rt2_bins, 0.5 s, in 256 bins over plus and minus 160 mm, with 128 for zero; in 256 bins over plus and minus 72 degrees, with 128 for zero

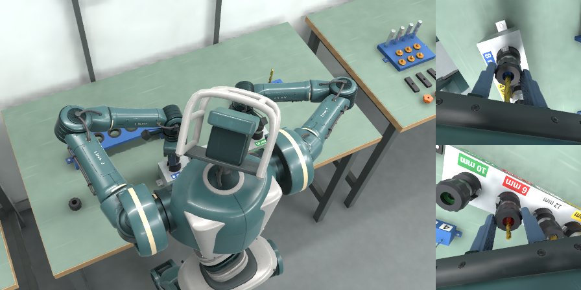R 345 -243 940, 1 0 -100, -62 79 0, 41. L 345 2 941, -1 0 -100, 86 -50 0, 41. Base. Camera -484 335 2307, 49 -29 -82, -44 -89 6

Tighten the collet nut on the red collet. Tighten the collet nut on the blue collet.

0 128 128 128 128 128 22 180 128 128 128 128 128 23 180 128 128 128
